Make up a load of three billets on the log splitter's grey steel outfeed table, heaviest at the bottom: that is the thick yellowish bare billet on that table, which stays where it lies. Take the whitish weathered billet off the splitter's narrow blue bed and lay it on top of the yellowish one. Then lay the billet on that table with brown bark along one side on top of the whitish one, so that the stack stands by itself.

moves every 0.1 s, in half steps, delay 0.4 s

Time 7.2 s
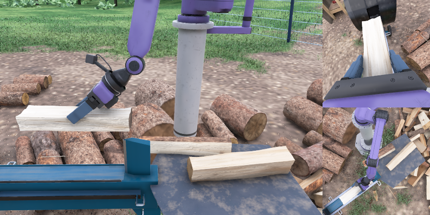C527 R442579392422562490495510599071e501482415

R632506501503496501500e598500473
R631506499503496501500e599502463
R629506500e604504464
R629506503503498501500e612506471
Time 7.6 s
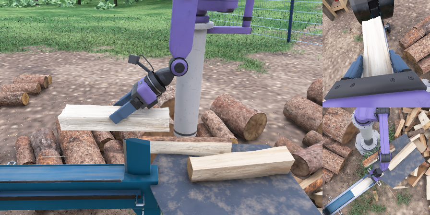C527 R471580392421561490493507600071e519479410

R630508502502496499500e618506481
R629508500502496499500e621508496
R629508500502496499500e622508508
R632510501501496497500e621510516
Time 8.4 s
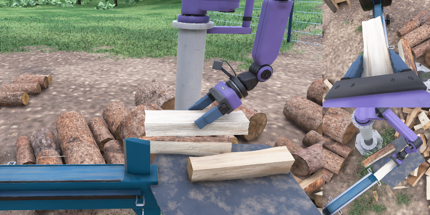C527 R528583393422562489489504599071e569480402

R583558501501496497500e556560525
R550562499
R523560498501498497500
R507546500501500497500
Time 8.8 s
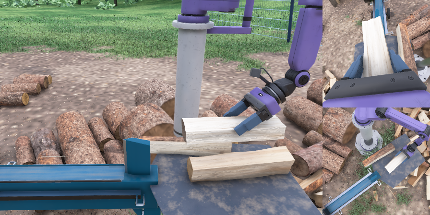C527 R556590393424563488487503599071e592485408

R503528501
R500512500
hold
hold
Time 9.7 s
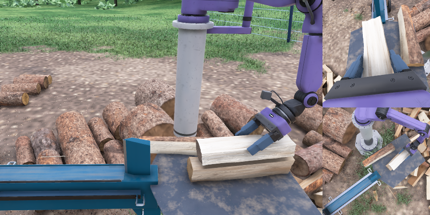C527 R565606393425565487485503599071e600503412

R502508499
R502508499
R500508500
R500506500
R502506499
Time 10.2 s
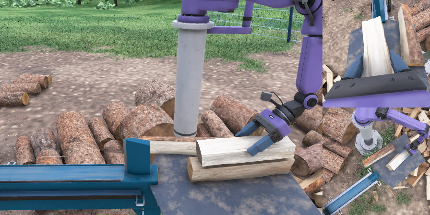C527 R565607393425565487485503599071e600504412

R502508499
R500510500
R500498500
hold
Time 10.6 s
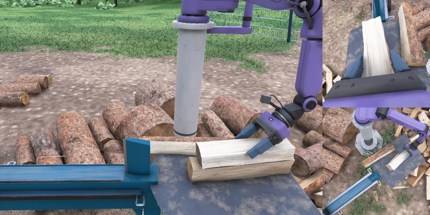C527 R565609393425565487485503599071e599506413

hold
hold
hold
hold
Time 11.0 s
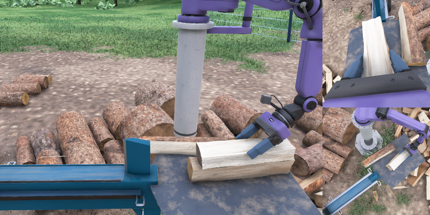C527 R565609393425565487485503599071e599506413

R501500502500500500513
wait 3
R500500500
hold
hold
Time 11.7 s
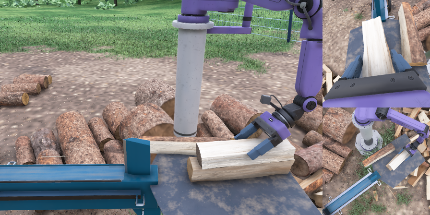C527 R565609393425565487485503599085e599506413

R500486500502500499510
R498470501502500496500
R495450506505502489500
R486434515507502483500
R466440536517504471500
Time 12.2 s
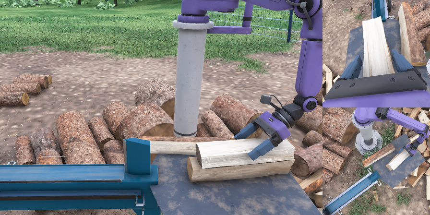C527 R565609393425565487485503599084e599506413

R447458556528508459500
R437478568531512454500
R440494571531516454500
R445504568530516452500
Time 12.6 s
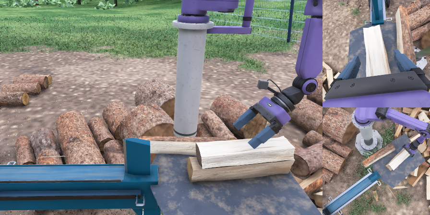C527 R563597395433573491486500599094e598491410

R452508560526518453500
R466506543517514464500
R481504525508508477500
R487504516504506485500
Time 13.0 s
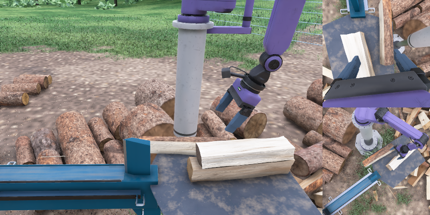C527 R550593410463591515492481598094e576474400

R487504516505508487500
R487504516504508485500
R487504514504506485500
R485506517504508481500
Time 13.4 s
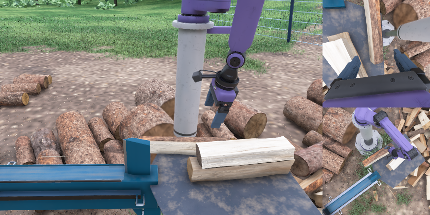C527 R544594418488595528495472596094e552473393

R476510529502514464500
R471514535499520452500
R471514535491520448500e313552518
R475516527479516449500e313560542
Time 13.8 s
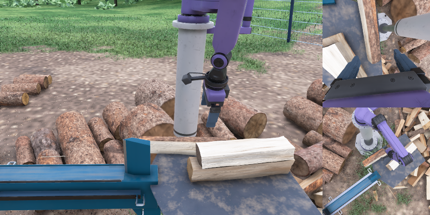C527 R541595421501595531496469595094e541474390

R479518519470512453500
R480520514462510459500
R482522510453506467500
R485528506453502474500
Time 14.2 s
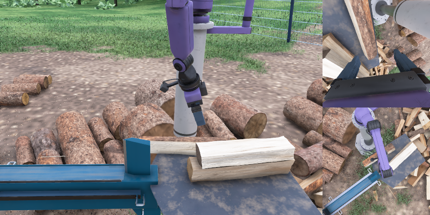C527 R535598429538589524499475597094e508483391

R490540502462498480500
R494546502476498483500
R498538504496498488500
R499524506510498493500
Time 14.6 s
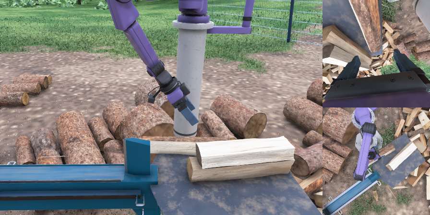C527 R531603431564577494502506600094e472498410

R499512503
hold
hold
R499514498499500506500
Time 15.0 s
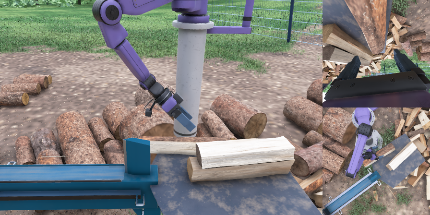C527 R530611432573567486502518598094e462513422

R499532498498502511500
R498548497496504515500
R498558497495504518500
R498560497496502515500
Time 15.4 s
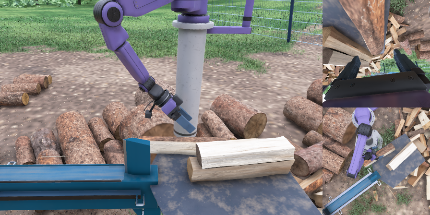C527 R530613432573568488502516599094e463514420

R496554498
R497544499499500503500
R498536501499500503500
R500526507
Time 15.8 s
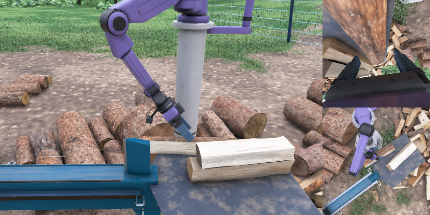C527 R529624432564575484502519598094e466521422

R501518512
R501510512
R501504512
R500502507502500499460
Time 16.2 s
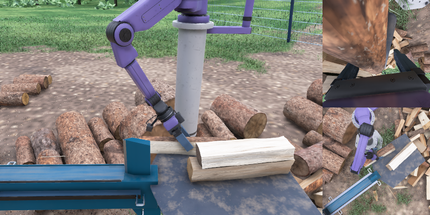C527 R529633432562576483502520598094e469528424

R501500504500500500460
R501500502500500500460
hold
R501500502502500499460
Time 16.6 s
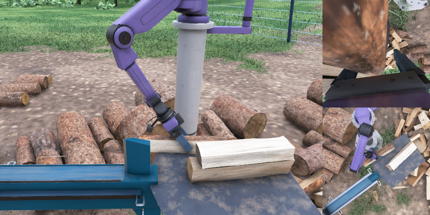C527 R529635434562576483502521598094e469531427

R500500500500500500490
R500500500500500500490
R500500500500500500490
hold
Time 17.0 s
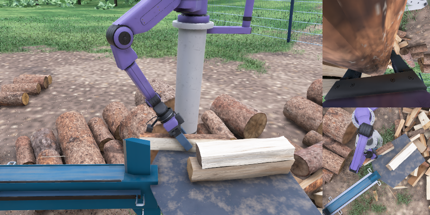C527 R529635434562576483502520598073e469531427

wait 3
R500490500
R500478500
R500458500499500498500
R500438500
R503420498499500496500
R507408495501498494500
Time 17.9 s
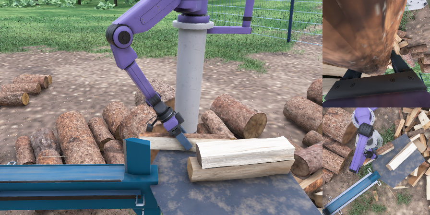C527 R529634434562576483502520598073e468531427

R515406490501496494500
R526406482499496496500
R540414470499496496500
R549426459501494494500
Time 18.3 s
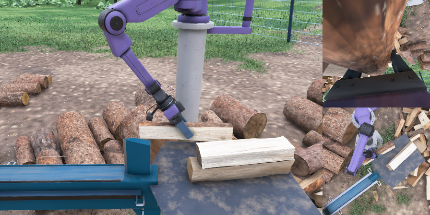C527 R529619434564575483502520598073e464521425

R561442451502490496500
R568458443502490496500
R570476439501490497500
R572488438502490499500
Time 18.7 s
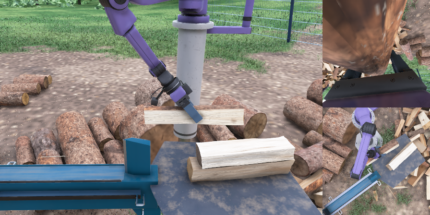C527 R536600428566574486499519598073e468503415

R574496434502492499500
R572500435500492500500
R565508443501492502500
R555516450502492503500
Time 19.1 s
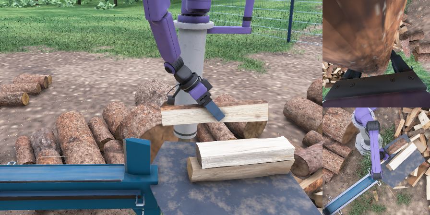C527 R551592416568573492492518598073e495490396

R537528465501496504500
R520534479498498504500
R505530489498500504500
R498520497
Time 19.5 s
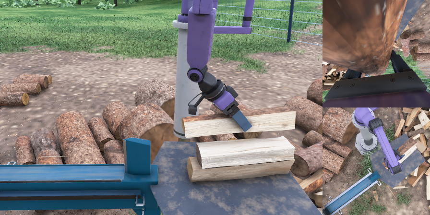C527 R567593402568574498485516598073e523486388

R497508499
hold
hold
R497498499
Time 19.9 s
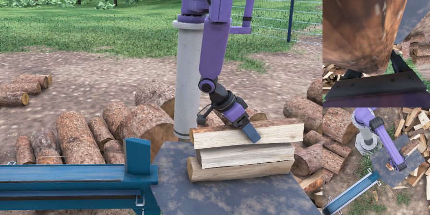C527 R571600398565576499483515597073e533490387

R497502499498500501500
R497504499
R500506500
R500508500
R498508501
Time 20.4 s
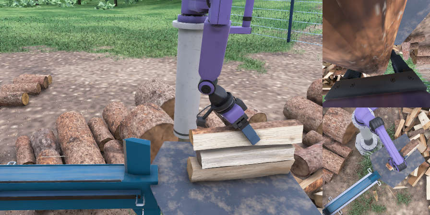C527 R571601398565576499483516597073e532491387

R497506499
R499506498
R500506500
R500498500500500500500
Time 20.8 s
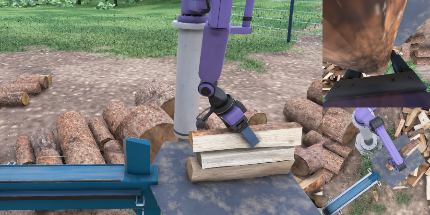C527 R571603398565576499483516597073e533493387

hold
hold
R498498501
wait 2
R500498500500500500521
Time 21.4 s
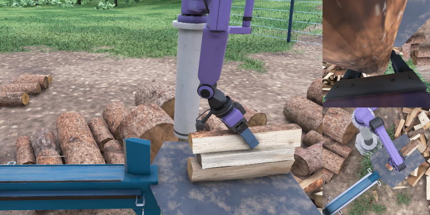C527 R570604398565576498484516597073e532495387

R500500500
hold
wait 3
R500488500
R500470500
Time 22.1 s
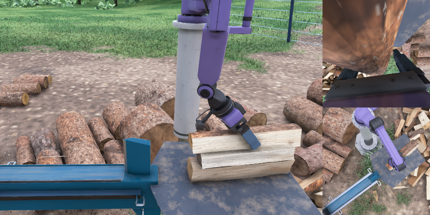C527 R570604398565576498484516597094e532495387

R496446501
R490426502503500498500
R473414504510500493500
R457414505516498489500
R444426507519498485500
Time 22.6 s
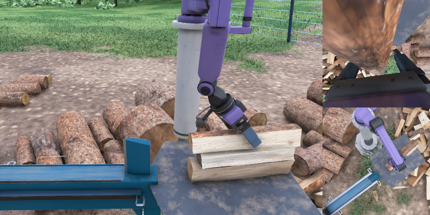C527 R570601398565576498483516597094e532491387

R440442508520498484500
R453460506517500486500
R471476503510500490500
R485490503
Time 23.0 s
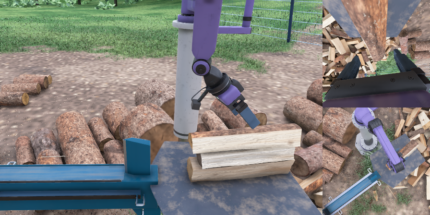C527 R565583399568573503484511598094e525475389

R496498501502500499500
R500500500
hold
hold
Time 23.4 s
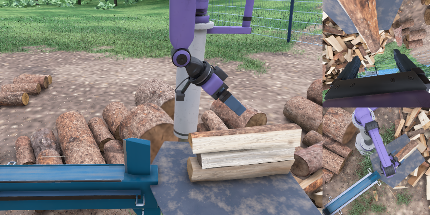C527 R555574400575565512484501599094e511469392

hold
hold
hold
hold
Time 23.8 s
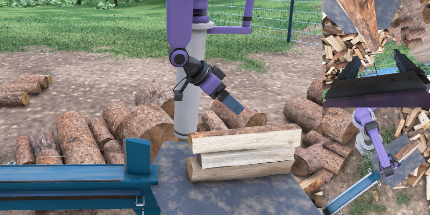C527 R554573400575565512484500599094e511469392

hold
hold
hold
hold
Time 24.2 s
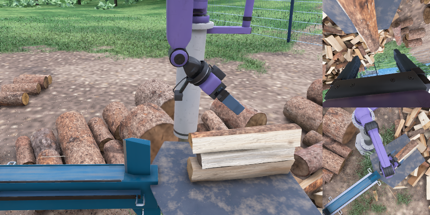C527 R554573400575565512484500599094e511469392

done
